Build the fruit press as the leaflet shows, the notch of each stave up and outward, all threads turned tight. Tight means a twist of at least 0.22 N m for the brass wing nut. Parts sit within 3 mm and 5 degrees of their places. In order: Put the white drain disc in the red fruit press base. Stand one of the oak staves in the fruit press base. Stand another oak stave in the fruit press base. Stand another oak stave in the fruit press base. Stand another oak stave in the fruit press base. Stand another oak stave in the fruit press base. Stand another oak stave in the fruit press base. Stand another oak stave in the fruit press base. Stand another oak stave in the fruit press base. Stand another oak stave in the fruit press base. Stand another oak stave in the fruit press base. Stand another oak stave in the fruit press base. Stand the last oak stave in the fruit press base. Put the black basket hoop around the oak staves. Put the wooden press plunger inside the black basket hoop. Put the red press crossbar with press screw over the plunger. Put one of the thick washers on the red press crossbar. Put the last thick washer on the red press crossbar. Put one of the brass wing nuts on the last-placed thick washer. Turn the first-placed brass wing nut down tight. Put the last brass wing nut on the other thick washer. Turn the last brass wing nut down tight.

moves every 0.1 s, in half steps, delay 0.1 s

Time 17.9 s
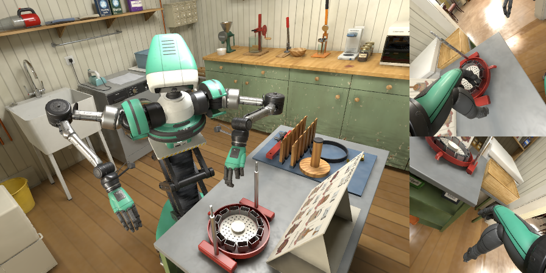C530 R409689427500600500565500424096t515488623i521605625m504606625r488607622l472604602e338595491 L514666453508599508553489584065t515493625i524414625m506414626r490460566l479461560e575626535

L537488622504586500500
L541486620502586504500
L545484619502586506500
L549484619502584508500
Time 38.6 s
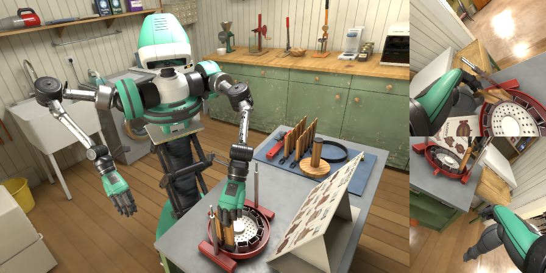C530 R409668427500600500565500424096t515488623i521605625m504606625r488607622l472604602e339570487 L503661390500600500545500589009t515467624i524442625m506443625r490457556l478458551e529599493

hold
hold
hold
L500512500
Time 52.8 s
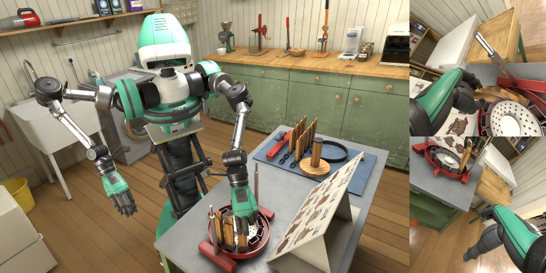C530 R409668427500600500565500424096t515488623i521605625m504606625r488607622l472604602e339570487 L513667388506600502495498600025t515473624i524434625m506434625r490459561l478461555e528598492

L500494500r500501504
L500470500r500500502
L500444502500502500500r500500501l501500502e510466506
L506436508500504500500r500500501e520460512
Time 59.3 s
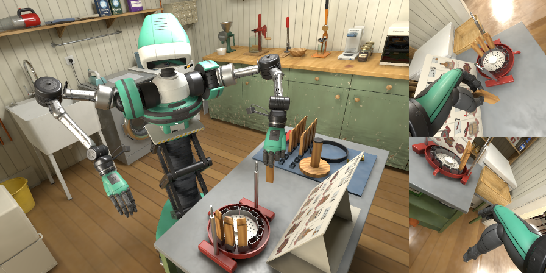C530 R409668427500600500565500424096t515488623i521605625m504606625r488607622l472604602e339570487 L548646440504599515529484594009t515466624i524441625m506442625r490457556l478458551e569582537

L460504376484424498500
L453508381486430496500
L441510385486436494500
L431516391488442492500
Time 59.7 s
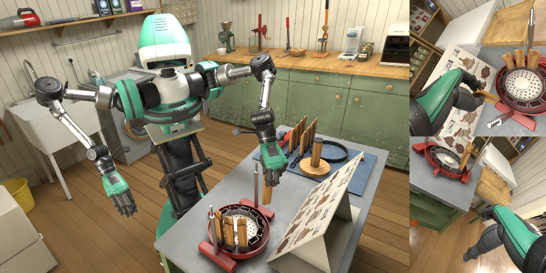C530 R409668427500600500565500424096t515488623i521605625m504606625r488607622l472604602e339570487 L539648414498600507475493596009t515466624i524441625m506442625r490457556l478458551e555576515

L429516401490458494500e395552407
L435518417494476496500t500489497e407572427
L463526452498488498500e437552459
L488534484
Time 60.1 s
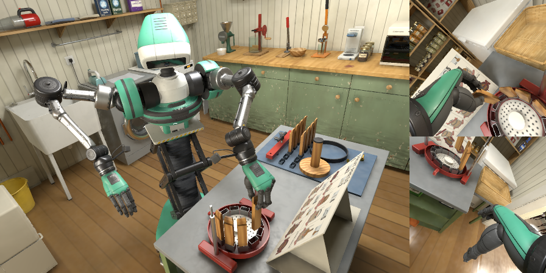C530 R409668427500600500565500424096t515488623i521605625m504606625r488607622l472604602e339570487 L524652392499600501445499584010t515466624i524442625m506442625r490457556l478458551e531588494

L502522496
L502512500
L500504502
hold
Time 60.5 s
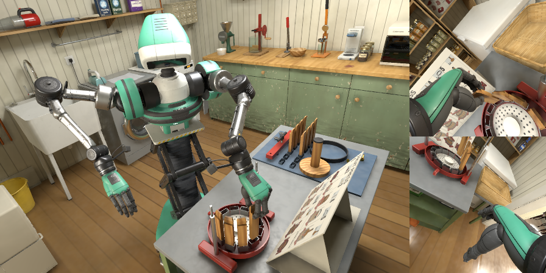C530 R409668427500600500565500424096t515488623i521605625m504606625r488607622l472604602e339570487 L524656391500600501444499583010t514466624i524442625m506442625r490457556l478458551e530590494

L500500500
hold
hold
hold
L498506500
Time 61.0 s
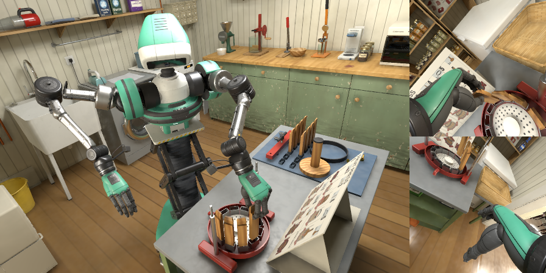C530 R409668427500600500565500424096t515488623i521605625m504606625r488607622l472604602e339570487 L524656391500600501445499583010t514466624i524442625m506442625r490457556l478458551e530590494

L498512498498502500500
L498514498
L502510500
L502510500
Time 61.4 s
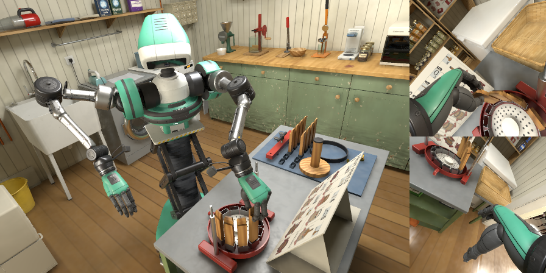C530 R409668427500600500565500424096t515488623i521605625m504606625r488607622l472604602e339570487 L523659391500600500445500584010t514466624i524442625m506442625r490457556l478458551e530591493

L502510500
L500512502
L500512502
L500508500
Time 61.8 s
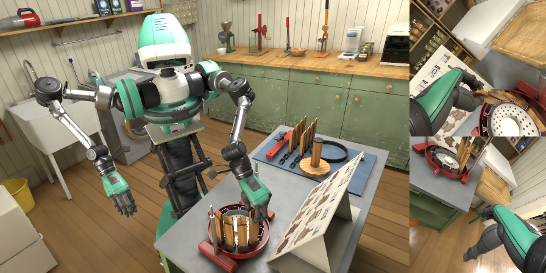C530 R409668427500600500565500424096t515488623i521605625m504606625r488607622l472604602e339570487 L523662391500600500445500584010t514466624i524442625m506442625r490457556l478458551e530593493

hold
hold
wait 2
L500512500
L500524500
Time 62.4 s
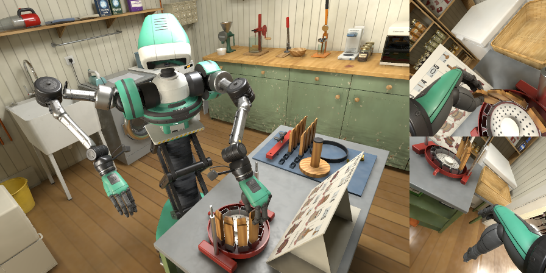C530 R409668427500600500565500424096t515488623i521605625m504606625r488607622l472604602e339570487 L523662391500600500445500584010t514466624i524442625m506442625r490457556l478458551e530594493

L500524500
L500516500t501491497i499505498m500505498
L500508502t500497499i500502499m500502499
L500502502t500501500i500499500m500499500
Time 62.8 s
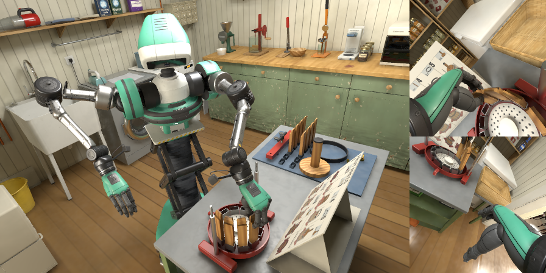C530 R409668427500600500565500424096t515488623i521605625m504606625r488607622l472604602e339570487 L523667391500600500445500584010t514466624i524442625m506442625r490457556l478458551e529596493

Lt500501500i500498500m500498500
Lt500502500i500498500m500498500
Lt500502500i500497500m500497500
Lt500505500i500495500m500494500r500501502l500501501
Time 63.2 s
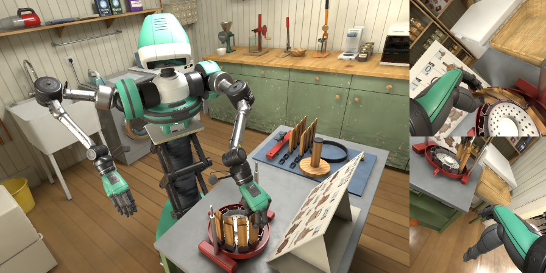C530 R409668427500600500565500424096t515488623i521605625m504606625r488607622l472604602e339570487 L523667391500600500445500584014t514469624i524439625m506439625r490457556l478458551e530596493

Lt501503500l500500503
Lt501502500i500497500r500500505l500501504
Lr500501504l501502506
Lr500501507
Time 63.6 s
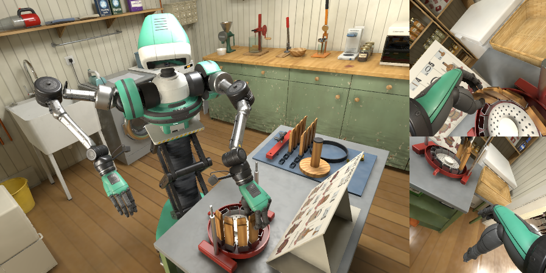C530 R409668427500600500565500424096t515488623i521605625m504606625r488607622l472604602e339570487 L523667391500600500445500584023t515472624i524435625m506434625r490458558l477459554e530596493

Ll501500502
L500494500i500499500r500501503l501500502
L500470500r500500502
L502444502
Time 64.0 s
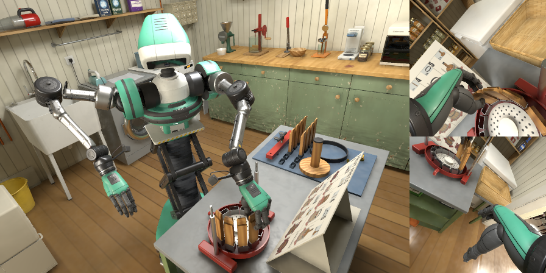C530 R409668427500600500565500424096t515488623i521605625m504606625r488607622l472604602e339570487 L523666391500600500445500584023t515472624i524434625m506434625r490460565l479460559e530595493

L510442508502504500500e518462514
L522454520502512500500
L550466539502524500500
L577472557502538502500
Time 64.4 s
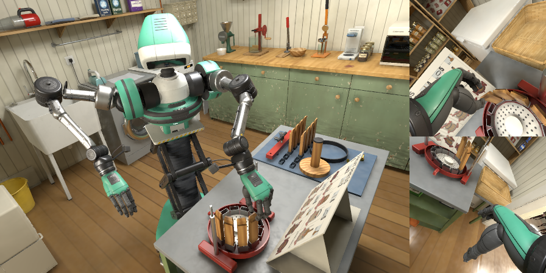C530 R409668427500600500565500424096t515488623i521605625m504606625r488607622l472604602e339570487 L526656393500600500449500586024t515472624i524434625m506434625r490459566l479461559e534589495

L593476577504550502500e609482589
L593480593506560502500e605496603
L583488605508568502500e593510609
L571498615508572502500e579524609
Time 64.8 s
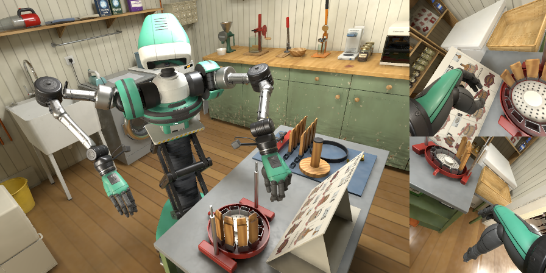C530 R409668427500600500565500424096t515488623i521605625m504606625r488607622l472604602e339570487 L543651408500600503481497598024t515472624i524434625m506434625r490459566l479461559e556585513

L559504621508576502500e563532603
L554510625508580500500e547532593
L548512627506582500500
L546512629506584500500
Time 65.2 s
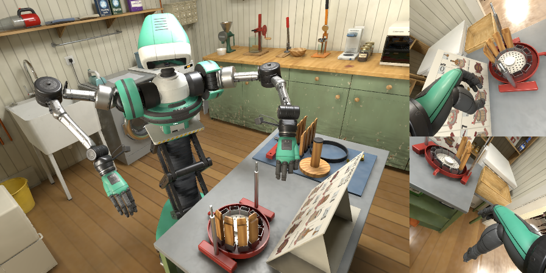C530 R409668427500600500565500424096t515488623i521605625m504606625r488607622l472604602e339570487 L557651433503600507535492594024t515472624i524434625m506434625r490459566l479461559e570591535

L548512629504586500500
L554510625502586500500
L560508623500586502500
L565506621500584504500e504504536
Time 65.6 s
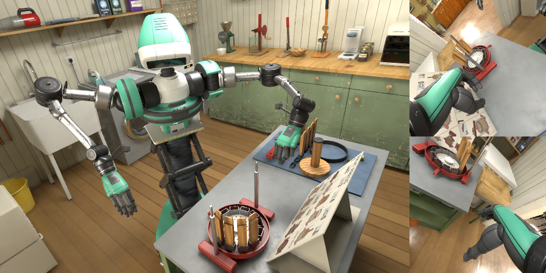C530 R409668427500600500565500424096t515488623i521605625m504606625r488607622l472604602e339570487 L570653463509600504586490550024t515472624i524434625m506434625r490459566l479461559e575597553

L571504619502582506500e502500524
L575502617502580508500e502500512
L579502615504576508500
L581500609504572506500
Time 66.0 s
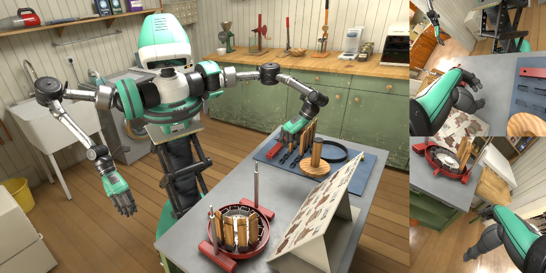C530 R409668427500600500565500424096t515488623i521605625m504606625r488607622l472604602e339570487 L585653488505600498600495493024t515472624i524434625m506434625r490459566l479461559e575597559

L573500595504560506500
L563498581504548504500
L557498575504542502500e500478508
L561500579504540500500e500462508
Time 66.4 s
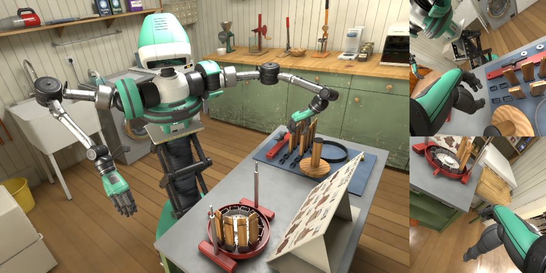C530 R409668427500600500565500424096t515488623i521605625m504606625r488607622l472604602e339570487 L598653505501600498590498457024t515472624i524434625m506434625r490459566l479461559e575597560

L563500579504536500500e498464508
L541510554504524500500e498480504
L516518522
L504516502
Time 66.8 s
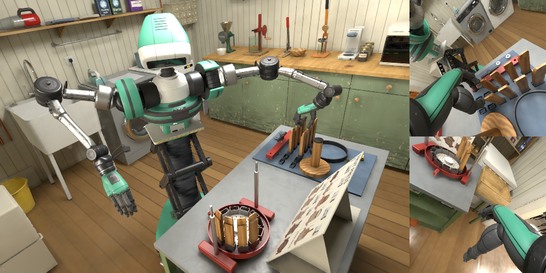C530 R409668427500600500565500424096t515488623i521605625m504606625r488607622l472604602e339570487 L609654519499600499577500436024t515472624i524434625m506434625r490459566l479461559e575591562

hold
L500500500
hold
hold
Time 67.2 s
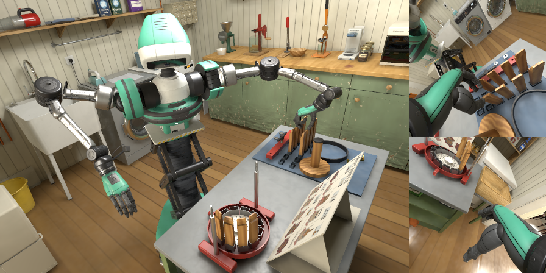C530 R409668427500600500565500424096t515488623i521605625m504606625r488607622l472604602e339570487 L610656520500600500576500435024t515472624i524434625m506434625r490459566l479461559e575591561

hold
L498526498
L498552496498502500500t500498500i500501500m500503500
L498560496t500496500i500503500m500505500
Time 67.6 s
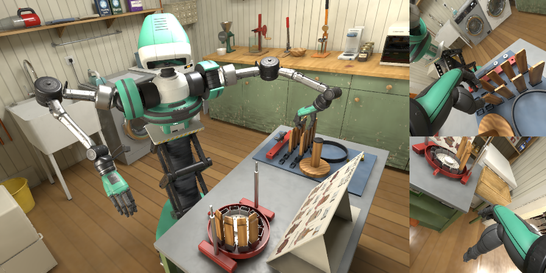C530 R409668427500600500565500424096t515488623i521605625m504606625r488607622l472604602e339570487 L609660520500600500576500435024t515472624i524434625m506434625r490459566l479461559e575593561

L500554498m500505500
L500532500t500496500i500504500m500505500
L500510500500500498500t500497500i500504500m500505500
Lt500497500i500504500m500505500
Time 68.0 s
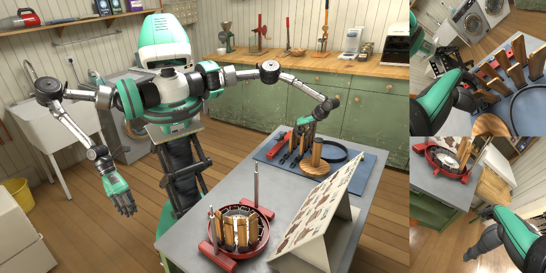C530 R409668427500600500565500424096t515488623i521605625m504606625r488607622l472604602e339570487 L609669519500600500576500435014t515468624i524437625m506440626r490459566l479461559e575595559

Lt500501500i500504500m500500499
Li500504500m500499499
L500496500i500504500
L500474500t500498500i499500500m500501500
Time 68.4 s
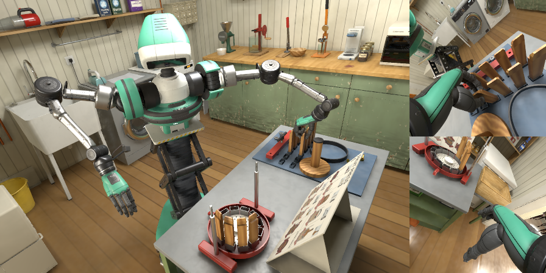C530 R409668427500600500565500424096t515488623i521605625m504606625r488607622l472604602e339570487 L609669519500600500576500435013t515469624i524442625m506441625r490459566l479461559e575595559

L496452500t500492498i499501499m500503499r500500499l500500499
L484452492500494500500t501487496i499503498m500505498r500500497l500500497
L466466482500484502500t501487496i499506498m500506498e500486512
L440474467500468502500r500500497l501500497e498488520
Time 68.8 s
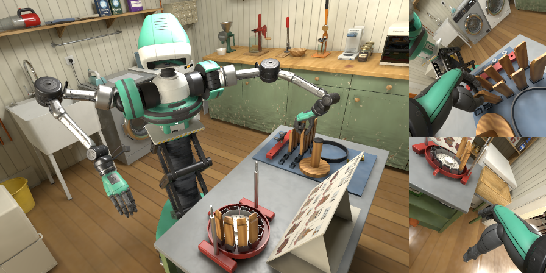C530 R409668427500600500565500424096t515488623i521605625m504606625r488607622l472604602e339570487 L608661519501600500577499436010t515467624i524441625m506441625r490459565l479460558e575593562

L415476451500452500500r500500497l501499498
L399476443500438500500m499506497l501499498
L391474441500430502500r500500497l500500498
L389474439498422502500
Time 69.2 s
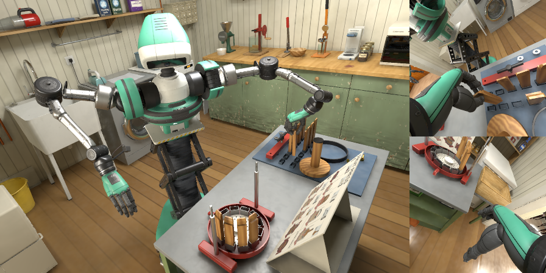C530 R409668427500600500565500424096t515488623i521605625m504606625r488607622l472604602e339570487 L589656508501600500595499470010t515466624i524442625m506442625r490460561l479460555e574593570

L389476435498416502500r500499497l500500498
L391476433498412502500
L397476427500410500500
L407478419500408500500r500499498l500499498
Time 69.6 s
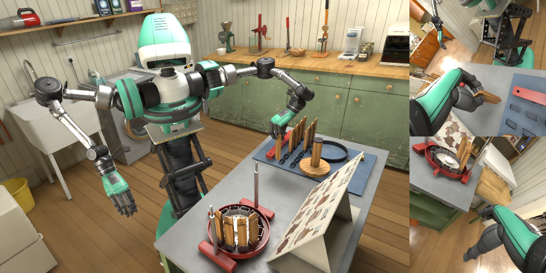C530 R409668427500600500565500424096t515488623i521605625m504606625r488607622l472604602e339570487 L568651496502600501597498522010t515466624i524442625m506442625r490459558l479460553e573595578

L419482411498408502500
Re502500500 L441486403496412502500e506480476
L461490398496416500500r499499499l500499500
L491494392498414500500
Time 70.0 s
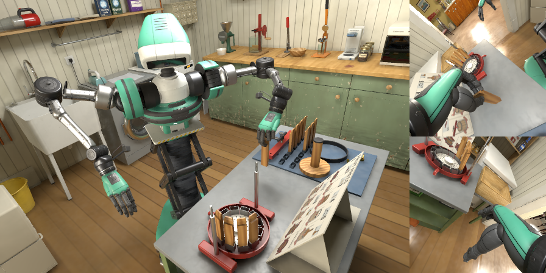C530 R409668427500600500565500424096t515488623i521605625m504606625r488607622l472604602e339570487 L550647475501600503557497582010t515466624i524442625m506442625r490458556l478459551e574591574

L513502386498412500500
L525506380496410498500
L524506376496408498500e489468378
L510506372496410498500e472472358
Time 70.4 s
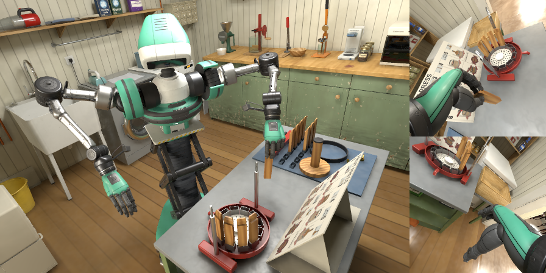C530 R409668427500600500565500424096t515488623i521605625m504606625r488607622l472604602e339570487 L552648451500600503496497600010t515466624i524442625m506442625r490457556l478458551e573583552

L492506370496412498500e452474345
L468504374496418496500e430482339
L447502379496422496500e408494339
L433502385498428496500e384508347
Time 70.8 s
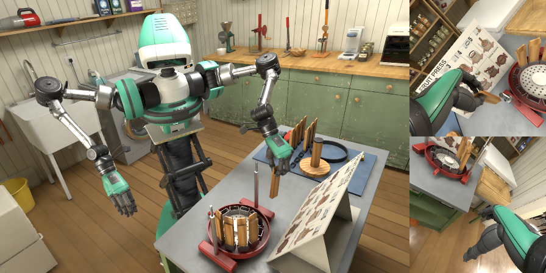C530 R409668427500600500565500424096t515488623i521605625m504606625r488607622l472604602e339570487 L550649428498600502445498583010t515466624i524442625m506442625r490457556l478458551e564579527

L423502391498434496500
L425506407498452498500t500489497
L435510421498472498500
L461518450498488498500
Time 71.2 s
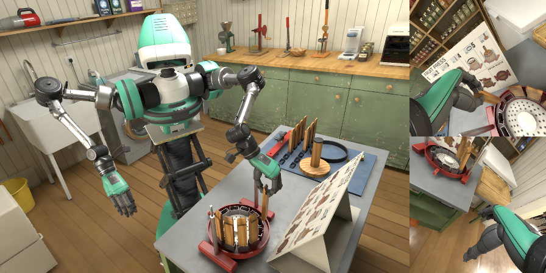C530 R409668427500600500565500424096t515488623i521605625m504606625r488607622l472604602e339570487 L534651403499600501412499548010t515467624i523442625m506442625r490457556l478458551e533587495

L484528482
L498524498
L502514500
L500506500
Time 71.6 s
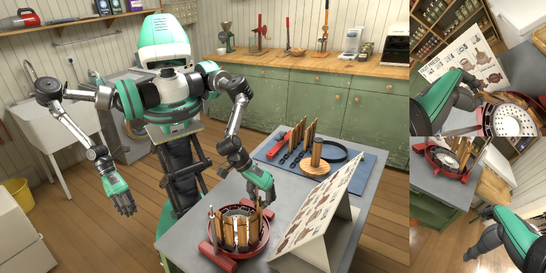C530 R409668427500600500565500424096t515488623i521605625m504606625r488607622l472604602e339570487 L530655399500600500411500545010t515467624i523442625m506442625r490457556l478458551e528591493

hold
hold
hold
hold
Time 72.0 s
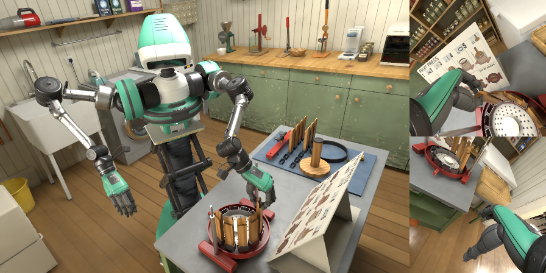C530 R409668427500600500565500424096t515488623i521605625m504606625r488607622l472604602e339570487 L530656399500600500411500545010t515467624i523442625m506442625r490457556l478458551e529591493

hold
L502500502
L504500502502500498500
L504502502
L502506502
L502510502
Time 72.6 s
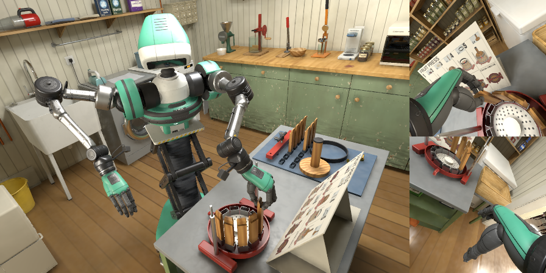C530 R409668427500600500565500424096t515488623i521605625m504606625r488607622l472604602e339570487 L531656399501600501411501545010t515467624i523442625m506442625r490457556l478458551e528591493

L502512502
L500512500
L500512500
L500508500
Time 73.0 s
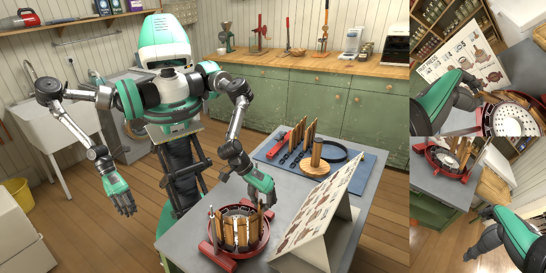C530 R409668427500600500565500424096t515488623i521605625m504606625r488607622l472604602e339570487 L531659399501600501411500545010t515467624i523442625m506442625r490457556l478458551e529592493

hold
hold
hold
L500512500
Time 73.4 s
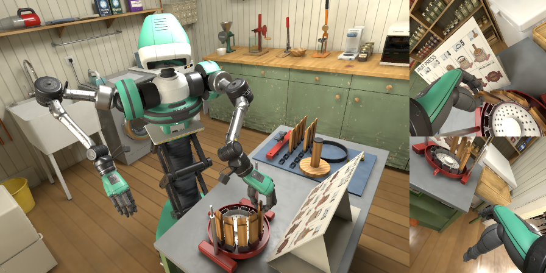C530 R409668427500600500565500424096t515488623i521605625m504606625r488607622l472604602e339570487 L531660399501600501411500545010t515467624i523442625m506442625r490457556l478458551e528593492

L500524500
L500524500e494506500
L500516500t500492498i499504499m500504499
Lt500497499i500501499m500501499
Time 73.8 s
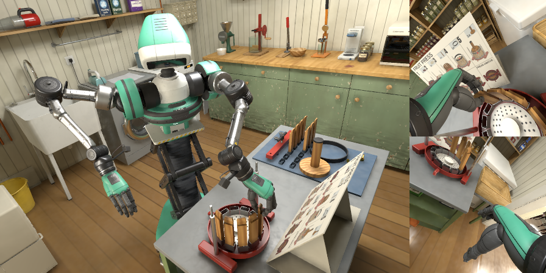C530 R409668427500600500565500424096t515488623i521605625m504606625r488607622l472604602e339570487 L531664399501600501411500545010t515467624i523442625m506442625r490457556l478458551e527595492

Lt500501500i500499500m500499500
Lt500501500i500499500m500499500
Lt500502500i500498500m500498500
Lt500502500i500497500m500497500
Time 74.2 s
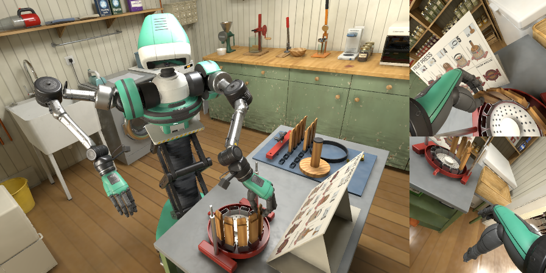C530 R409668427500600500565500424096t515488623i521605625m504606625r488607622l472604602e339570487 L531665399501600501411500545013t515468624i523441625m506441625r490457556l478458551e527595492

Lt500505500i500494500m500494500r500501501l500501501
Lt500503500r501503503l500500503
Lr500502506l500501504
Lr500501504l501502506
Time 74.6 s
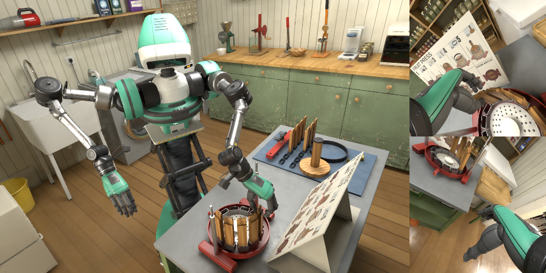C530 R409668427500600500565500424096t515488623i521605625m504606625r488607622l472604602e339570487 L531665399501600501411500545023t515472624i523435625m506435625r490460559l478459554e527595492

Li500499500r500500503
Lr500500502l500500502
L500494500r500500502l500500502
L500472502r500500502
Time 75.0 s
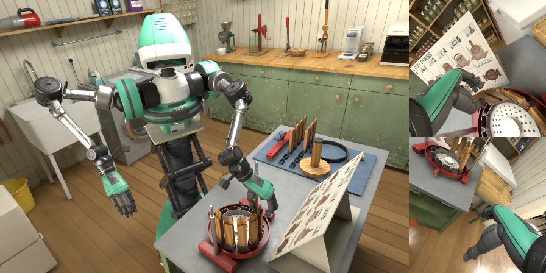C530 R409668427500600500565500424096t515488623i521605625m504606625r488607622l472604602e339570487 L531665399501600501411500545023t515472624i523434625m506434625r490460563l478460558e527595492

L500448502r500500502
L504446510r500500502
L514458522r500500502
L533474546l501501500
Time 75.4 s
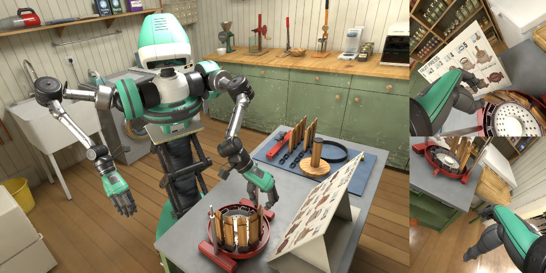C530 R409668427500600500565500424096t515488623i521605625m504606625r488607622l472604602e339570487 L532654402501600501411501545023t515472624i523434625m506434625r490460565l478460559e532589494

L549482567e579458551
L565486589e593456573
L573486601e593460585
L575486607e587472595
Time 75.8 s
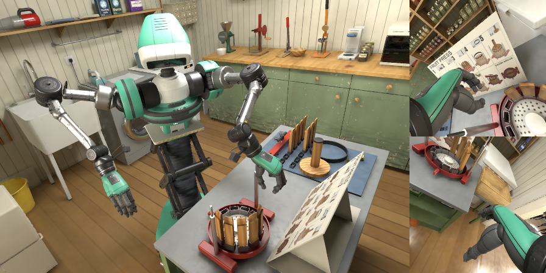C530 R409668427500600500565500424096t515488623i521605625m504606625r488607622l472604602e339570487 L545651419501600500411501545023t515472624i523434625m506434625r490460566l479461559e550580509

L573484607502500502500e577474603
L571488607
L571488609
L569488611502502502500
